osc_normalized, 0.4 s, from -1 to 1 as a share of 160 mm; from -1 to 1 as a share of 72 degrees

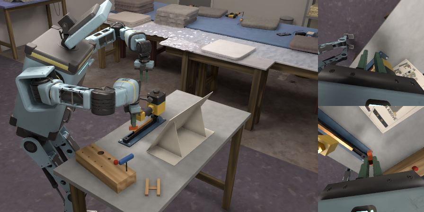R 417 -95 145, 0 0 -100, 40 -92 0, 12. L 419 303 208, 0 1 -100, 100 -8 0, 20. Base. Camera 675 -1519 1042, -8 87 -48, 99 10 2

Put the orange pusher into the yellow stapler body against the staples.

[-0.079, 0.178, -0.036, -0.003, -0.001, 0.233, 0.83, 0.000, 0.000, 0.000, 0.000, 0.000, 0.000, 0.64, 0.000, 0.000, 0.000]
